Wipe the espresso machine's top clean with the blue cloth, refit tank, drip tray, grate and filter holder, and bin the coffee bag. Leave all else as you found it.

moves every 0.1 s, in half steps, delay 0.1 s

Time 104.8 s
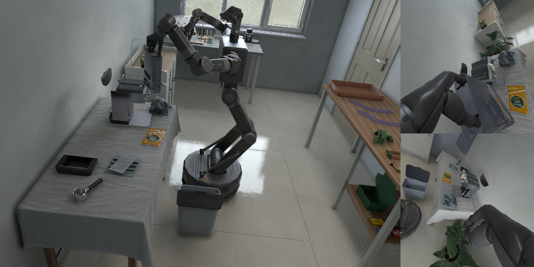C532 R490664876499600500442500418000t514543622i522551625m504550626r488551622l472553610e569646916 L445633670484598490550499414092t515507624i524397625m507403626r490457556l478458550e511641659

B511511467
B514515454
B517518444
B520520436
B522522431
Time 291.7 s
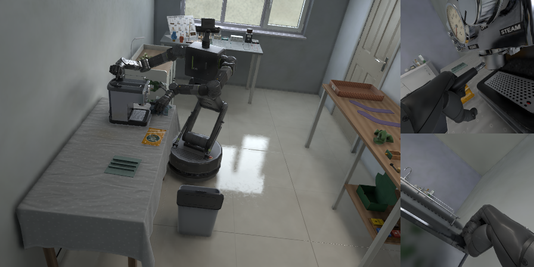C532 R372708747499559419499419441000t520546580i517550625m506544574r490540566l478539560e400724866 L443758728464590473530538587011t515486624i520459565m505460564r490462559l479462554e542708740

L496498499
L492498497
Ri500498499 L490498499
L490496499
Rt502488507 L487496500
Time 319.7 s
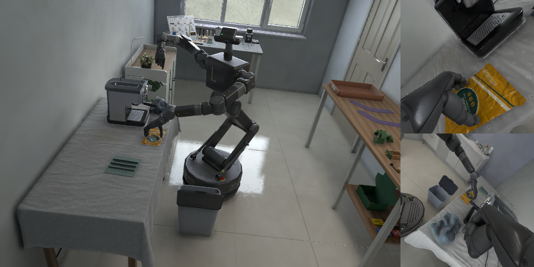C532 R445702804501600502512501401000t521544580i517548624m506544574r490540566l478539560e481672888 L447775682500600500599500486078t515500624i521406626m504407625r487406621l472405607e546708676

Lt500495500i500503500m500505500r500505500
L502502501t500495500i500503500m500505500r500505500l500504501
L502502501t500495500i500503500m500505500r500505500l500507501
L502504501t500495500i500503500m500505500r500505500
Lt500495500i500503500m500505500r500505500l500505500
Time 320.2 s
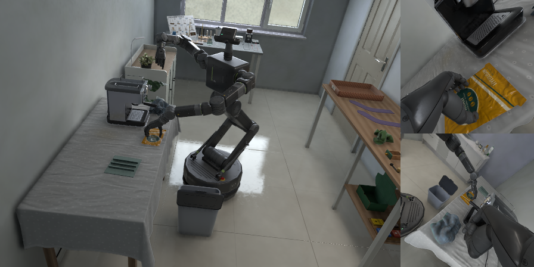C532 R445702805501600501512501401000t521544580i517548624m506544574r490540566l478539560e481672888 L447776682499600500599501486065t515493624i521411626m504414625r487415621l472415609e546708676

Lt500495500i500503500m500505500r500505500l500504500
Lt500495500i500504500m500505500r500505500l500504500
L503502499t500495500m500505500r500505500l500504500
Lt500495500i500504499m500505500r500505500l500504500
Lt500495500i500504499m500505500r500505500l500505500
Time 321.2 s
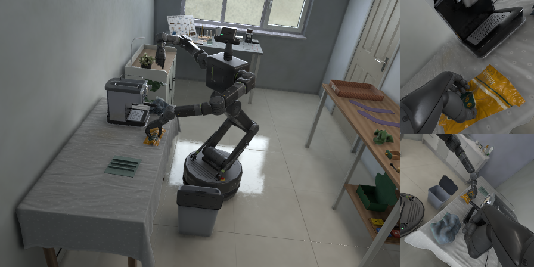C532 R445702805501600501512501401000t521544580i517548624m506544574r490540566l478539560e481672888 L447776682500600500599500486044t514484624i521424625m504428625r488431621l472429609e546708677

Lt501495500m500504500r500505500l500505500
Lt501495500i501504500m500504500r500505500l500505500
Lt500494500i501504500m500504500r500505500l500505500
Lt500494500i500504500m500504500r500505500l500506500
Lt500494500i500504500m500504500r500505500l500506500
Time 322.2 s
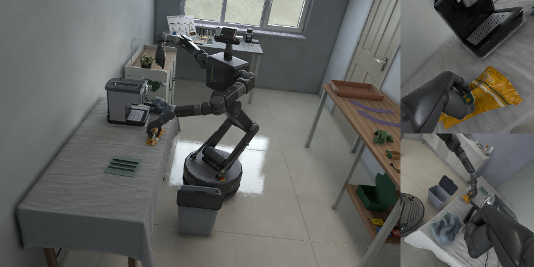C532 R445702805501600501512501401000t521544580i517548624m506544574r490540566l478539560e481672888 L447776682500600500599500486019t515472624i521436626m504440625r487446622l472447610e546708677

Lm500504500r500505500
Lt501492500i500507500m500505500r500505500
Lt500492499i500508499m500505500
Lt500496499i500508499m500505500
L503502499i500508499m500506499
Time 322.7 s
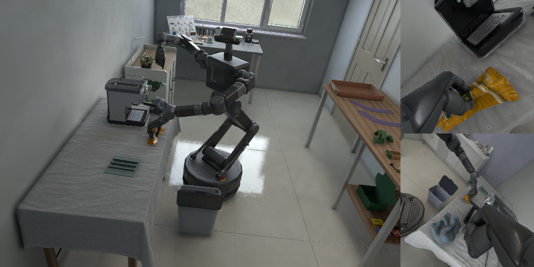C532 R445702805501600501512501401000t521544580i517548624m506544574r490540566l478539560e481672888 L447775682500600500599500486008t515468625i521444626m504447626r487452622l472451609e546708676

Li500508499m500506499
Li500508498m500506499
Lt501483495i499510496m500504498
Lt504466486i497517492m501507495
Lt507453475i496524487m501511493
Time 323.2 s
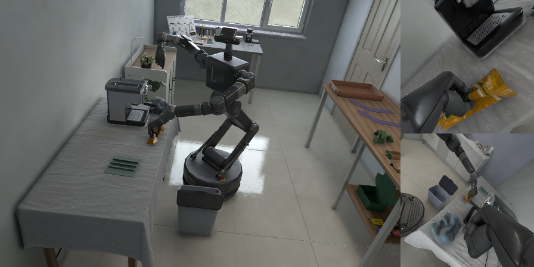C532 R445702805501600501512501401000t521544580i517548624m506544574r490540566l478539560e481672888 L447775682500600500599500486001t515465624i524449626m504450626r487453622l472451609e546708676

Lt507456475
L503502499m500514492
Li495525487
Lt507458475i495526486m498516491
Li496527486
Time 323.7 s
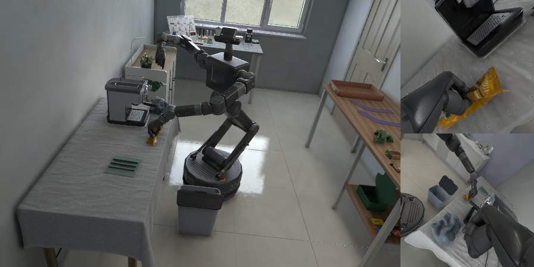C532 R445702805501600501512501401000t521544580i517548624m506544574r490540566l478539560e481672888 L447775682500600500599500486000t513462623i522448626m504448626r487452622l472451610e546708676

hold
hold
Lt508457475m500516491
hold
hold
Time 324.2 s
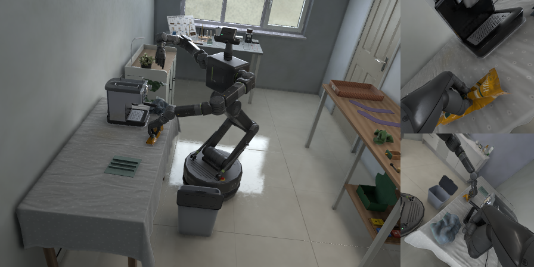C532 R445702805501600501512501401000t521544580i517548624m506544574r490540566l478539560e481672888 L447775682500600500599500485000t513463624i522449626m504448626r487452622l472451610e546708676

hold
hold
Lm501516491
L503494499
L503482499
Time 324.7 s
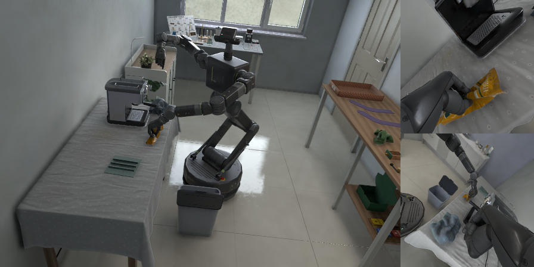C532 R445702805501600501512501401000t521544580i517548624m506544574r490540566l478539560e481672888 L447775682500600500599500486000t513463624i522448626m504449626r487452622l472451610e546708676

L500468500
L502450501
L502436501
L503422499
L504416499e505452485
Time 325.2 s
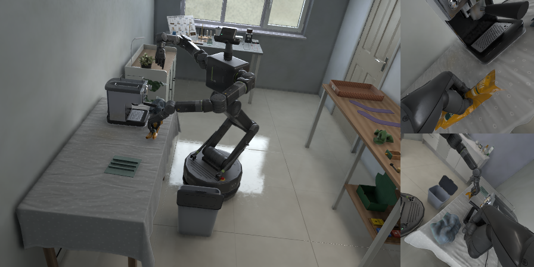C532 R445702805501600502512501401000t521544580i517548624m506544574r490540566l478539560e481672888 L447762682500600500599500486000t514462624i522448626m504449626r487452622l472451610e547701673

L507412498501498498500t508457474e507446486
L520416496501494498500i496528485
L546432490501484496500
L568450485501474496500
L582470484502468494500
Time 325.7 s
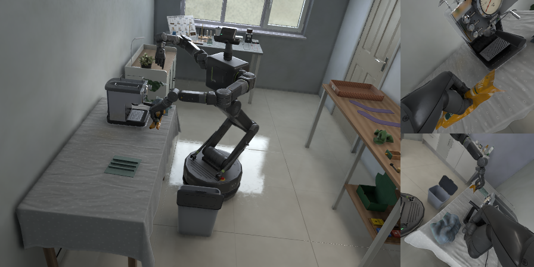C532 R445702805501600501512501401000t521544580i517548624m506544574r490540566l478539560e481672888 L455743680502600500600498497000t513462624i522449626m504449626r487452622l472451610e556688665

L586482483502466494500m502516491
L586486483502464494500
L584486482502464494500e559472476
L584486482503464492500
L586486483503464492500
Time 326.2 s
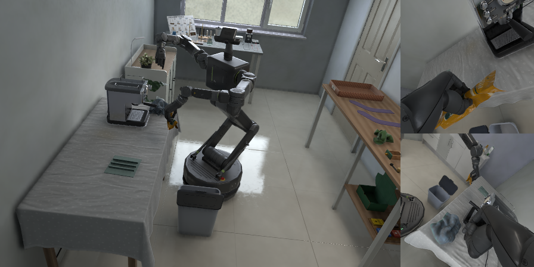C532 R445702805501600501512501401000t521544580i517548624m506544574r490540566l478539560e482672888 L478739676506600503596494529000t513462624i522449626m503449626r487452622l472451610e574681657

L586486483503466492500
L586486483502466494500
L584486482502466494500
L577488484502468494500
L564490486502474494500e541486497
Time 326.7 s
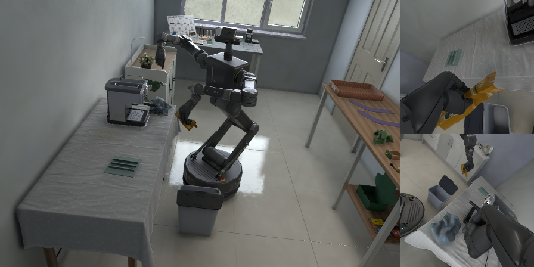C532 R445702805501600501512501401000t521544580i517548624m506544574r490540566l478539560e482672888 L500735672509599507582489557000t514461623i522448626m503449627r487452622l472451610e591679654

L544494490502482494500
L523496495
hold
hold
hold
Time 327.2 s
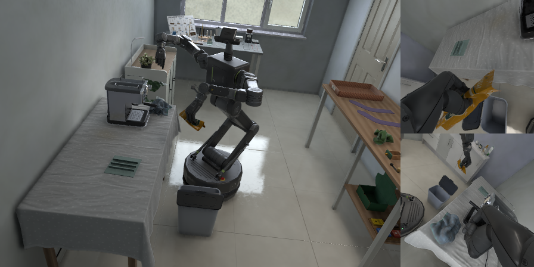C532 R445702805501600501512501401000t521544580i517548624m506544574r490540566l478539560e482672888 L506735671510599508576487563000t513461623i522448626m502448627r487452622l472451610e595677654

L501498498m503517490
hold
R501502498 L501502498e498512499
R501514498e501510498 L501516498e498550495
R501530498e501524498 L501534498e495590490
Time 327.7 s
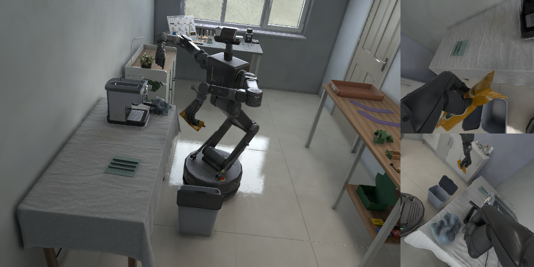C532 R445703805501600501512501401000t521544580i517548624m506544574r490540566l478539560e482673888 L506736671510599508577487563000t513461623i522448626m503448628r487452622l472451610e594681654

R499546496501500498500e501536496 L501552498501500498500e492612491
R499552496e503534497 L499556497e492612493
R501546498e505534498 L501548498e494594494
R502538501e505536498 L503538499e494580494
R502536501e505536498 L502534501e491578495
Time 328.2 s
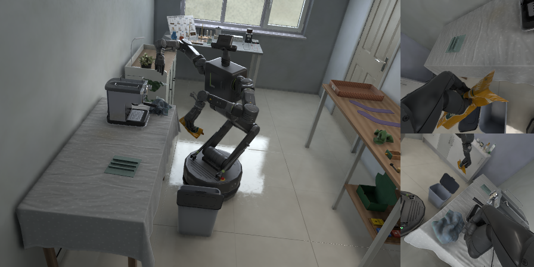C532 R445716804502600502512502401000t521544580i517548624m506544574r490540566l478539560e483683887 L506749670511599509576486563000t513460623i522448626m503447628r487452622l472451610e592708652

R502532501e503536497 L502534501e489578496
R502526501e506536496 L502528501e487578495
R504514501e505536498 L502512501499500502500e484572497
R506500500499500502500 Le487546500
L503494499
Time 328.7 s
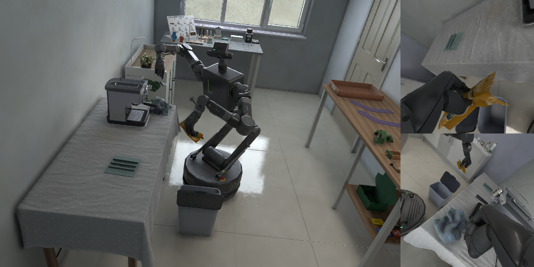C532 R445722804501600501512501401000t521544580i517548624m506544574r490540566l478539560e484691887 L506755671510599508576487563000t513460623i522448626m503447628r487452622l472451610e589727651

hold
hold
hold
hold
L512528496503492499500
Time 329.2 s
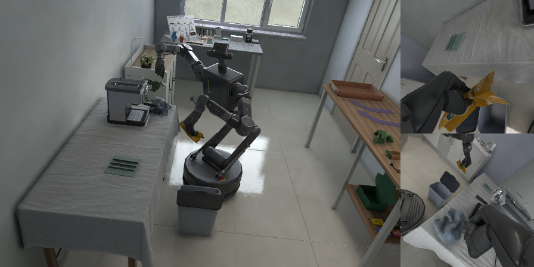C532 R445722804501600501512501401000t521544580i517548624m506544574r490540566l478539560e484691887 L506754671510599508576487563000t514460623i522447626m503447628r487452622l472451610e589727651

L524558491503482499500
L534582488503474499500
L536590487504470499500
L539598486505470498500
L539598486505470498500
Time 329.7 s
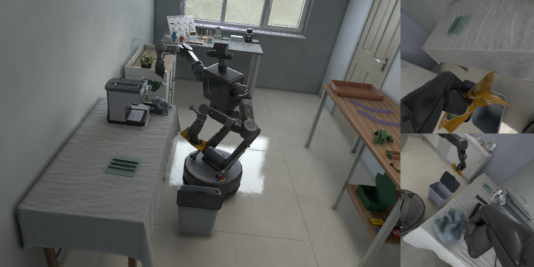C532 R445722804501600501512501401000t521544580i517548624m506544574r490540566l478539560e484691887 L514776668509599514560483578000t514460623i522447626m503447628r487452622l472451610e598735654

L539596484503468497500
L539594486503468499500e533526515
L541598486504468499500e531524515
L539596486505468498500e526526517
L539598486505468498500t508459475e521530518
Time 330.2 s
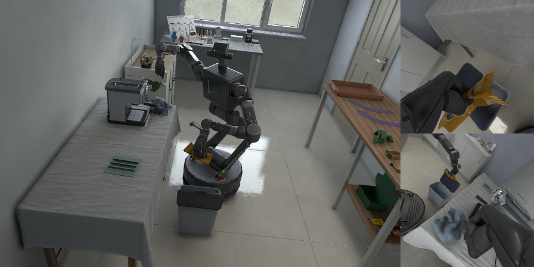C532 R445722804501600501512501401000t521544580i517548624m506544574r490540566l478539560e484691887 L524802665506598521534478591000t514460623i522447626m503447628r487452622l472451610e607743658

L539596486503470497500e517528518
R500500500 L539596486503470497500
L536590487504470499500
L531576490503476499500
L524556491503482499500
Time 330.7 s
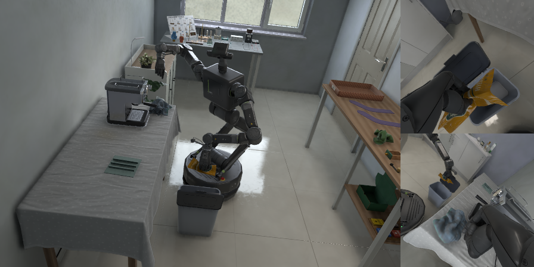C532 R445722805501600501512501401000t521544580i517548624m506544574r490540566l478539560e484691887 L534826661502597525509474596000t514460623i522447626m503448627r487452622l472451610e611750663

L513532494
L505512498500496500500
hold
hold
hold
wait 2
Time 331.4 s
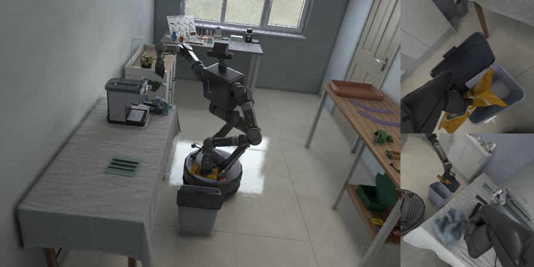C532 R445722805501600501512501401000t521544580i517548624m506544574r490540566l478539560e484691887 L535831661501597526504474596000t514460623i522447626m503448627r487453622l472451610e611752664

L498500499
hold
hold
hold
hold
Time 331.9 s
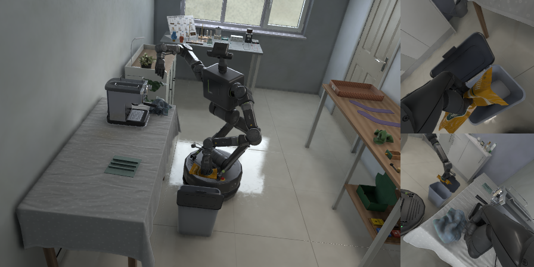C532 R445722805501600501512501401000t521544580i517548624m506544574r490540566l478539560e484691887 L535831661501597526505474596000t515460623i522447626m503448627r487453622l472451610e611752664

hold
L501528498
L501558496
L503578497e482526515
L504584495e477530518
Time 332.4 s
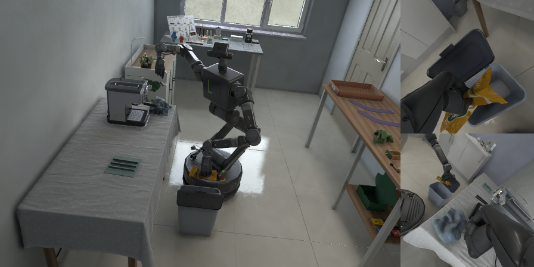C532 R445722805501600501512501401000t521544580i517548624m506544574r490540566l478539560e484691887 L535839660501596526504474596000t515460623i522447626m503449627r487453622l472451610e608756667

L502588494e476536521
L503592497e472538526
L503592497
L502590494
L502590494
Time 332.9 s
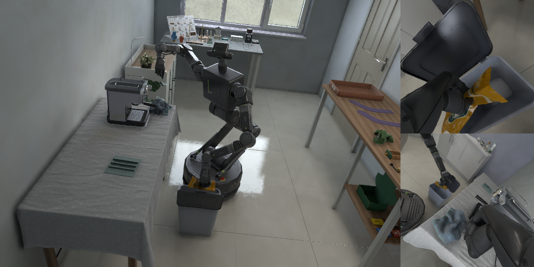C532 R445722805501600501512501401000t521544580i517548624m506544574r490540566l478539560e484691887 L536863659501596526505474596000t516461624i522447626m503450626r487453622l472451610e600766674

L502590494
L502588494
L504588495
L504574495
L503556497
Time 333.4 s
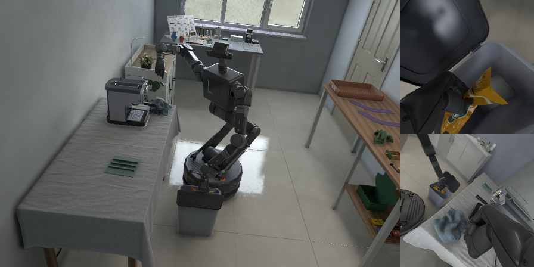C532 R445722805501600501512501401000t521544580i517548624m506544574r490540566l478539560e484691887 L536888658501596527505473596000t516461624i522447626m503449626r487453622l472451610e585776687

L501530496
hold
hold
hold
L503500499
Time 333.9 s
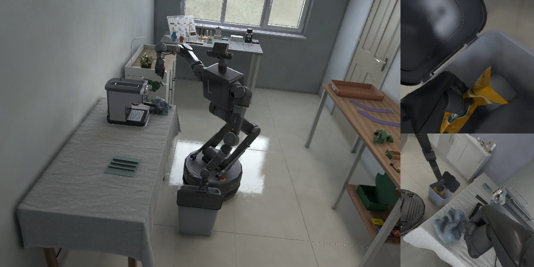C532 R445722805501600501512501401000t521544580i517548624m506544574r490540566l478539560e484691887 L536893658501597526505474596000t516461624i522447626m503449626r487453622l472451610e579778690

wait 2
Lt504464481i497523489m501510494r499495501l498495501
Lt500495499i499494501m500484502r498475505l494479503
Lt499535503i500466502m500459502r497456504l497455498
Lt500550500i499454498m500448499r501455499l502457494
Lt500550497i499459496m502461497l505471492
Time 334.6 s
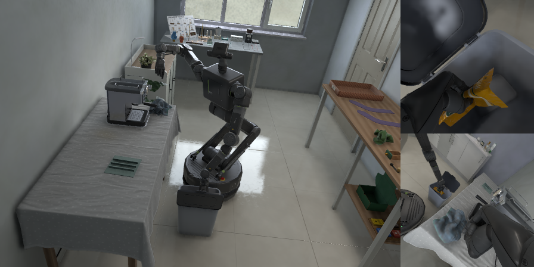C532 R445722805501600501512501401000t521544580i517548624m506544574r490540566l478539560e484691887 L536893658501597526504474596037t515476627i522426629m502422629r485419627l467418611e579778690

Lt500525495i500477495m502481496r503486497l503488495
Lt500509498r501490497l501493496
Li500498499
hold
Ll500497498
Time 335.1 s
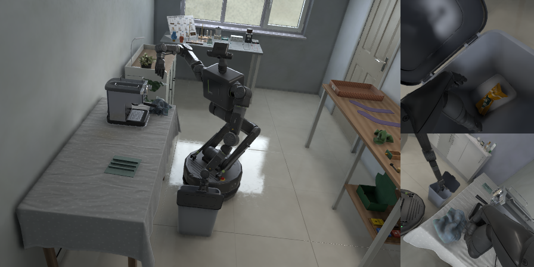C532 R445722805501600501512501401000t521544580i517548624m506544574r490540566l478539560e484691887 L536893658501597526504474596096t515513623i521394624m504393625r487393622l472398604e579778690

hold
hold
hold
hold
hold
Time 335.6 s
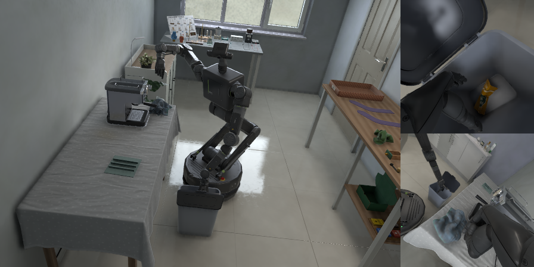C532 R445722805501600501512501401000t521544580i517548624m506544574r490540566l478539560e484691887 L536893658501597526504474596096t515513623i521394624m504393625r487393621l472399604e579778690

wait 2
L500468500e538486464
L500436500e569472439
L503410497e580460432
L502396501e575454441
L500386500e568450445
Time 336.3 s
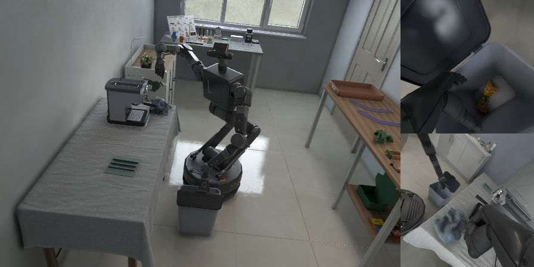C532 R445722805501600501512501401000t521544580i517548624m506544574r490540566l478539560e484691887 L536876658501597525504474597096t515513623i521394624m504393625r487393621l472399604e595770678

L500386500e557450452
L500384500e548450457
L500386500e540450463
L500386500e535450466
L501386498e532450469
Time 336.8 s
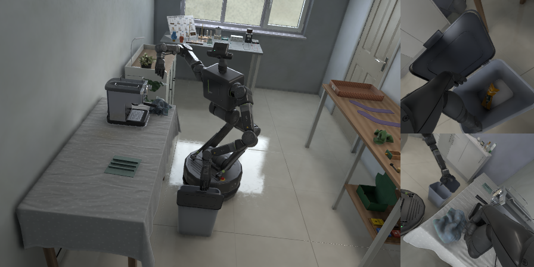C532 R445722805501600501512501401000t521544580i517548624m506544574r490540566l478539560e484691887 L536846658501597526504474597096t515513623i521394624m504393625r487393621l472399604e608757667

L501388498e526452473
L500388500e523454476
L500404500e517462481
L500426500e512470485
L501458498
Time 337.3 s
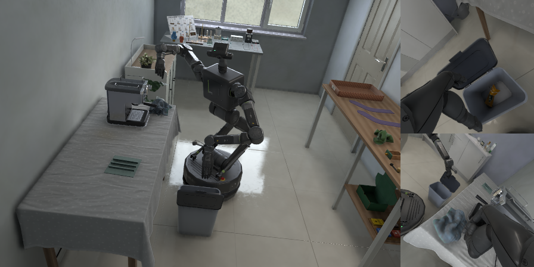C532 R445722805501600501512501401000t521544580i517548624m506544574r490540566l478539560e484691887 L536820658501597526504474597096t515513623i521394624m504393625r487393621l472399604e613746661

L501484498
hold
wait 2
Ri500501500
Rt500501506i499508502m500500503r500500501
Rt498494527i499526505m499503520r500499511l501499504
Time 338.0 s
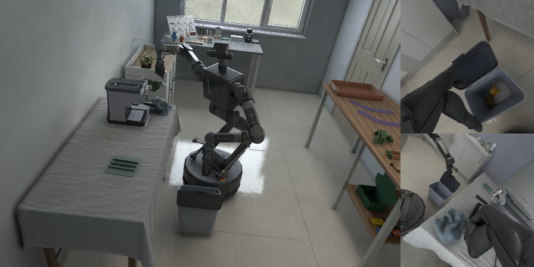C532 R445722805501600501512501401000t521544582i517549625m506544575r490540566l478539560e484691887 L536818658501597526504474596096t515513623i521394624m504393625r487393621l472399604e614745661

Rt496471542i500539503m498525542r499508536l501500524
Rt495452535i504542499m498549545r498542553l497522545
Rt496451515i502530496m499557528r498559542l492556540
Rt498471501i504519496m500534508r499554517l493563517
Rt500487498m500518500r500529500l498538499
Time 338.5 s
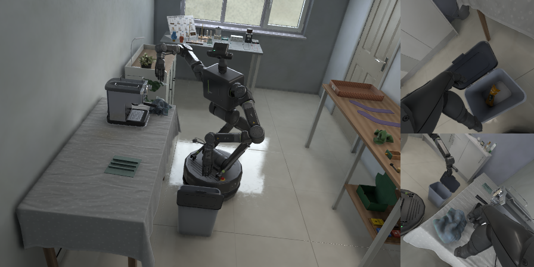C532 R445722805501600501512501401094t515492624i519602625m504600626r488594624l471587609e484691887 L536818658501597526504474596096t515513623i521394624m504393625r487393621l472399604e614745661

Rt500496499r500513498l501515494
Rl501506497
Rl500505497
hold
hold
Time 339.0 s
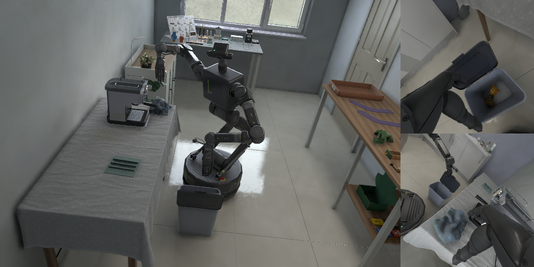C532 R445722805501600501512501401096t515488623i521606624m504606626r488606622l472602603e484691887 L536818658501597526504474596096t515513623i521394624m504393625r487393621l472399604e614745661

hold
hold
hold
hold
hold
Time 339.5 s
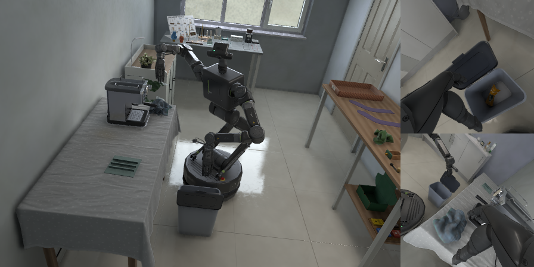C532 R445722805501600501512501401096t515488623i521606624m504606626r488606622l472601604e484691887 L536818658501597526504474596096t515513623i521394624m504393625r487393621l472399604e614745661

hold
hold
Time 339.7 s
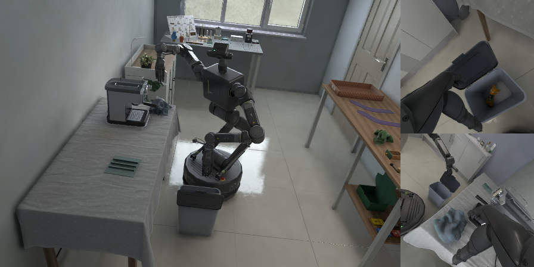C532 R445722805501600501512501401096t515488623i521606624m504606626r488606622l472601604e484691887 L536818658501597526504474596096t515513623i521394624m504393625r487393621l472399604e614745661

hold
hold
hold
hold
hold
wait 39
done
